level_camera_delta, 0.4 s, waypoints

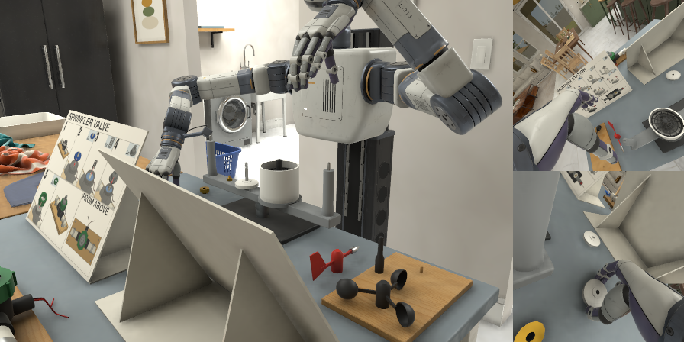R -253 402 1100, 0 100 -1, -31 -1 -95, 53, tips 15 14 125, 24 82 126, 6 82 125, -10 40 64, -21 39 57. L 108 70 809, 0 100 0, 74 0 67, 96, tips 15 12 123, 21 -106 124, 4 -106 125, -13 -107 122, -28 -104 102. Camera 417, -1 29 96, 100 3 0

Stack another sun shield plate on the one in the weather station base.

R500497500500500500484t501512498i499493499m500492498r500500496l500500497 L500500500
